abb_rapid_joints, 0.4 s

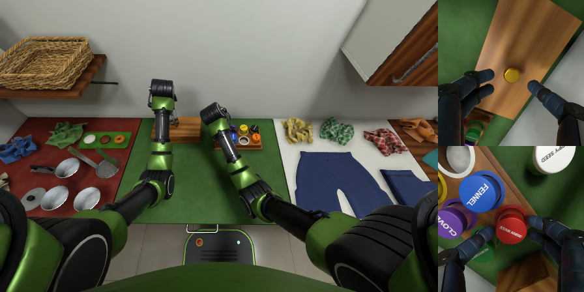R joints -28 25 89 -35 -92 -127, 603 -13 874, 0 0 -100, -84 55 0, 46, tips 0 -32 146, 12 31 146, -12 31 147. L joints -1 29 94 -14 -86 -162, 672 233 938, 0 0 -100, 94 35 0, 45, tips 0 32 145, 12 -31 146, -12 -31 147. Torso joints 573. Base. Head 0 57. Camera 104 1 1565, 54 0 -84, 0 -100 0
T_ROB_R: MoveAbsJ [-28.1,25.3,89.0,-34.5,-91.8,-126.6], vmax, fine, tool0;
T_ROB_R: g_MoveTo 45.7;
T_ROB_R: Set_thumb [0.0,-32.0,145.6];
T_ROB_R: Set_index [11.5,30.6,146.3];
T_ROB_R: Set_middle [-11.5,31.1,146.8];
T_ROB_L: MoveAbsJ [-1.4,29.2,94.3,-13.7,-85.6,-161.7], vmax, fine, tool0;
T_ROB_L: g_MoveTo 45.1;
T_ROB_L: Set_thumb [0.0,31.6,145.1];
T_ROB_L: Set_index [11.5,-30.6,146.3];
T_ROB_L: Set_middle [-11.5,-30.7,146.7];
Set_torso [573.0];
Set_base [0.0,0.0,0.0];
Set_head [0.1,57.4];

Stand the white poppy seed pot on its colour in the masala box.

T_ROB_R: MoveAbsJ [-28.2,26.5,91.2,-34.6,-94.7,-128.5], vmax, fine, tool0;
T_ROB_R: g_MoveTo 46.0;
T_ROB_R: Set_thumb [0.0,-31.9,145.8];
T_ROB_R: Set_index [11.5,30.8,146.2];
T_ROB_R: Set_middle [-11.5,31.5,146.8];
T_ROB_L: g_MoveTo 45.5;
T_ROB_L: Set_thumb [0.0,31.8,145.1];
T_ROB_L: Set_index [11.5,-30.2,146.3];
T_ROB_L: Set_middle [-11.5,-30.6,146.7];
